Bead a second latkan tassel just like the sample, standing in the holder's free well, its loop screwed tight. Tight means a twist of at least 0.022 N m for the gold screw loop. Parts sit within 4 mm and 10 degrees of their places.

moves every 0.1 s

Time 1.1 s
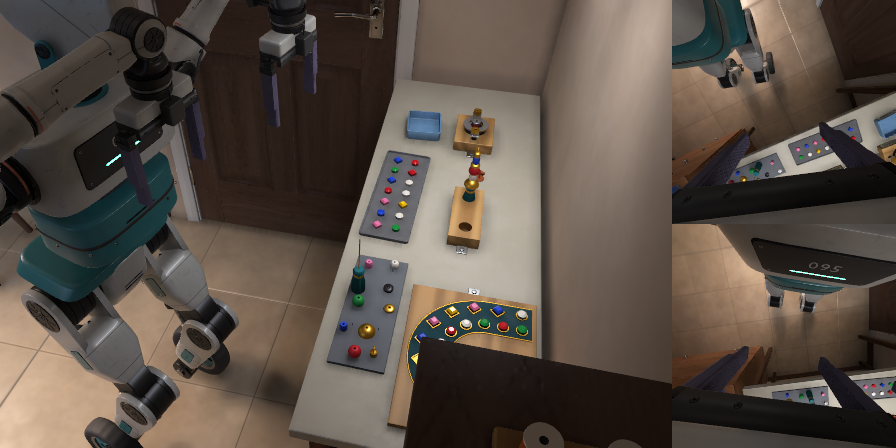C544 R431670453500600500549500587128e385616395 L479676517500600500549500587128e452620586

hold
B504500501
B513500505
B526500510
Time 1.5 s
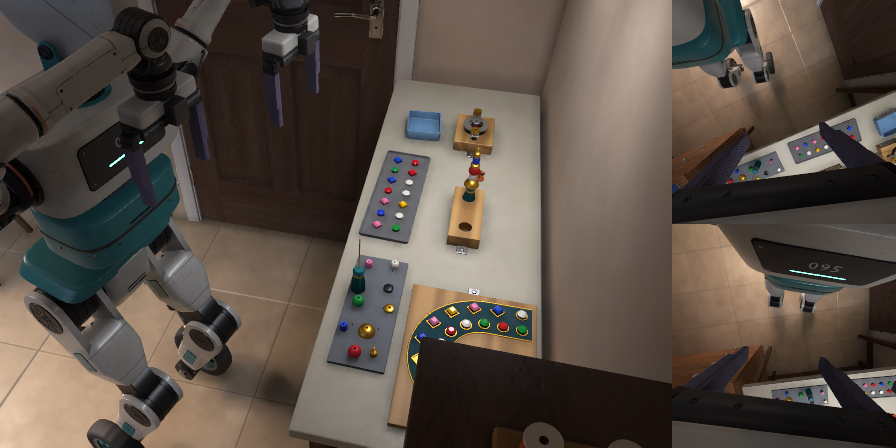C544 R433670452500600500549500587128e387616394 L480676517500600500549500587128e454620586

B539501514
B549501518
B555501521
B559501522
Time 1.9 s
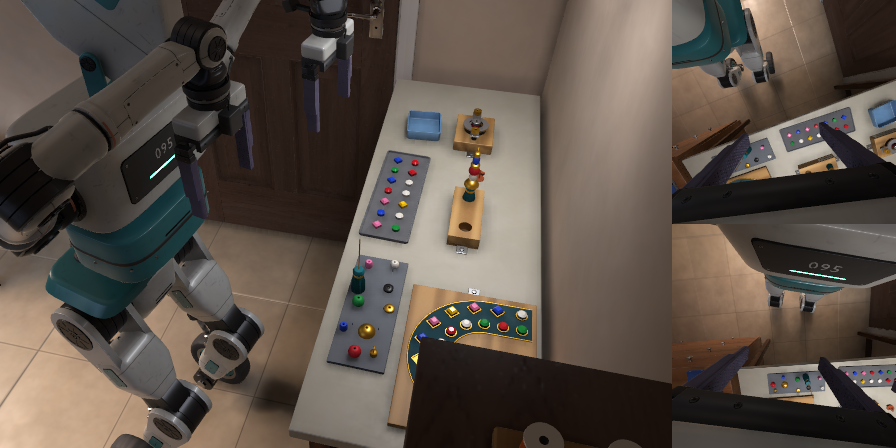C544 R457670445500600500543500590128e411616386 L500676512500600500543500590128e467620581

B561501523
B560501522
B555501520
B547501518
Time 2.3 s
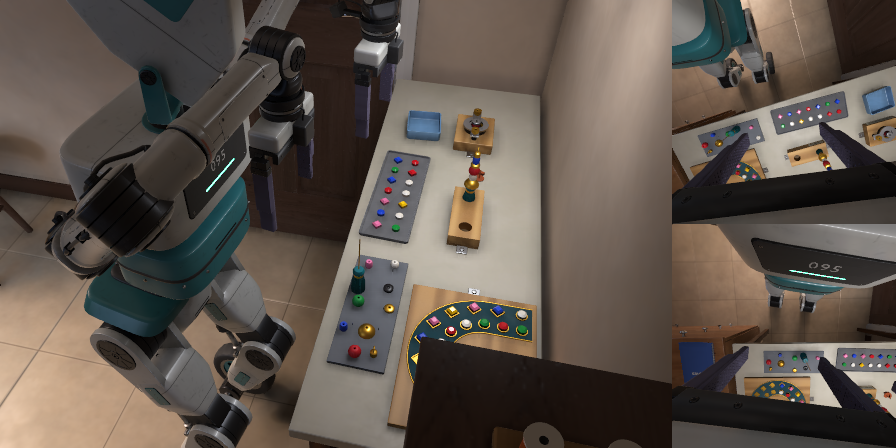C544 R484670439500600500537500593128e442616376 L522676509500600500537500593128e485620575

B538501515
B527500510
B514500505
hold
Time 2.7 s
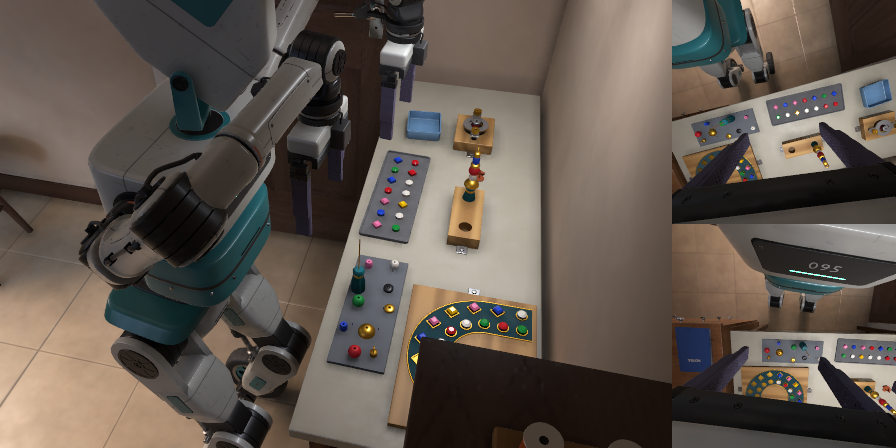C544 R495670437500600500535500594128e457616373 L531676508500600500535500594128e493620572

hold
hold
hold
hold
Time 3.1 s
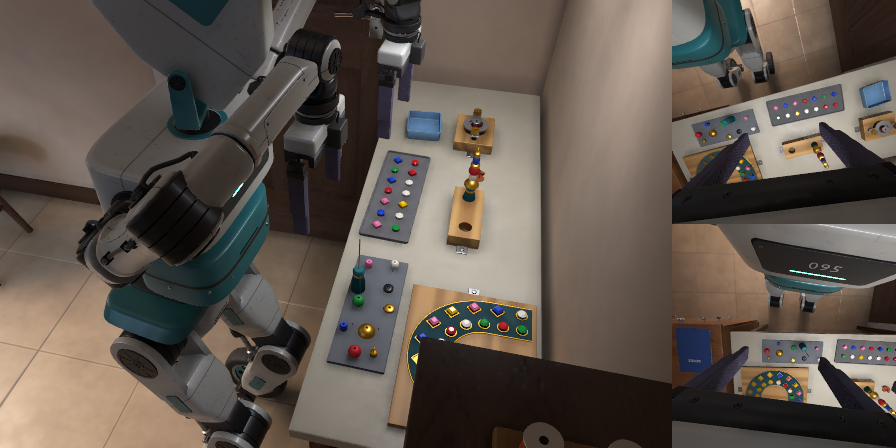C544 R494670437500600500535500594128e457616373 L530676508500600500535500594128e493620573

hold
hold
R501502496503503500496
R502505492506507500488
R503507488508511500500
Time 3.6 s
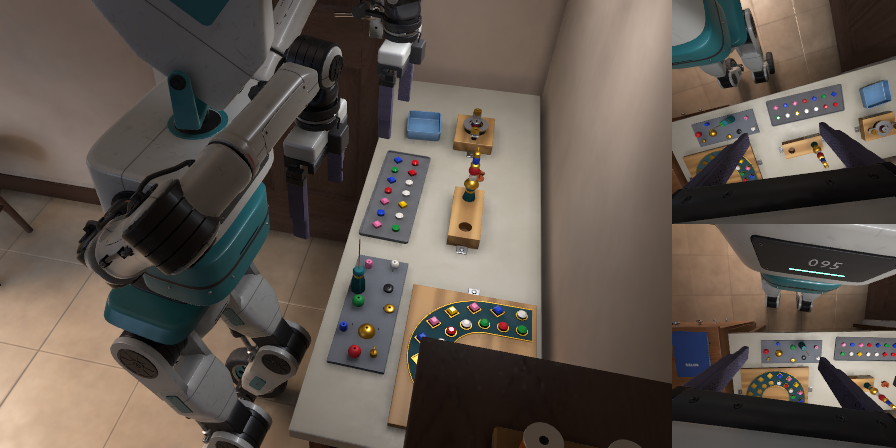C544 R494671435500600505539496592128e455618369 L530676508500600500535500594128e493620573

R504509485510514500481
R504509484511515500500
R504509484511514500492
R505509484511514500500
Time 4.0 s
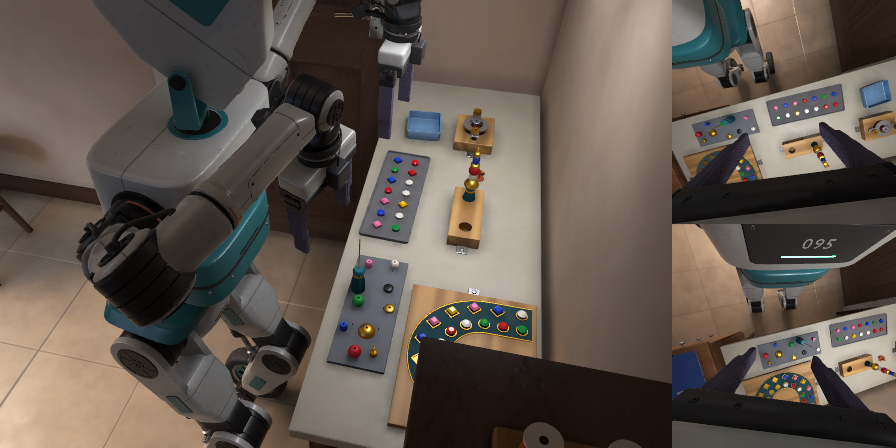C544 R496674430502598518556483581101e449626357 L530676508500600500535500594128e493620573

R505509484511515500493e478517476
R505508484511515500500
R505508484511514500492
R505509483511514500500
